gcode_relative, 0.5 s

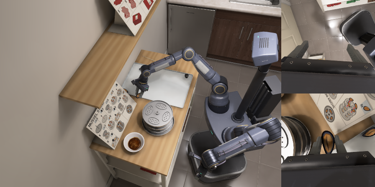R 650 -293 148, 35 21 -91, 51 -86 0, 36. L 377 343 181, 6 -6 -100, -70 -71 0, 110. Base. Camera 664 682 1503, -2 -59 -81, -98 16 -10

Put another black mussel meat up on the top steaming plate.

T1 G91 G1 X-24.4 Y105.6 Z31.2 A-0.4 B-0.1 C15.6 S31.9
